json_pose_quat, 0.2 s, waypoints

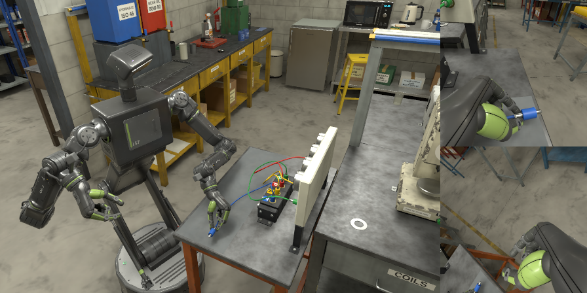R 442 -299 285, 39 77 -51, 64 -62 -45, 10, tips 15 29 125, 15 65 125, 7 43 74, -10 40 66, -21 39 59. L 530 3 48, 27 -60 -76, -90 -44 2, 0, tips 15 -36 124, 16 -55 126, 7 -44 67, -10 -41 59, -21 -41 54. Base. Camera 1182 -529 947, -63 56 -54, 68 74 -3
{"right": {"position": [0.442, -0.299, 0.285], "rotation": [0.363, -0.836, -0.239, -0.337], "gripper": 0.010, "thumb": [0.015, 0.029, 0.125], "index": [0.015, 0.065, 0.125], "middle": [0.007, 0.043, 0.074], "ring": [-0.010, 0.040, 0.066], "little": [-0.021, 0.039, 0.059]}, "left": {"position": [0.530, 0.003, 0.048], "rotation": [0.193, 0.796, -0.494, 0.291], "gripper": 0.000, "thumb": [0.015, -0.036, 0.124], "index": [0.016, -0.055, 0.126], "middle": [0.007, -0.044, 0.067], "ring": [-0.010, -0.041, 0.059], "little": [-0.021, -0.041, 0.054]}, "base": [0.000, 0.000, 0.000]}

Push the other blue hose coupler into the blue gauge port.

{"right": {"position": [0.442, -0.300, 0.285], "gripper": 0.009, "index": [0.015, 0.064, 0.125], "ring": [-0.010, 0.041, 0.066], "little": [-0.021, 0.040, 0.059]}, "left": {"position": [0.535, 0.013, 0.065], "rotation": [0.205, 0.806, -0.470, 0.296], "thumb": [0.016, -0.040, 0.123], "index": [0.017, -0.051, 0.124], "middle": [0.006, -0.044, 0.067]}}
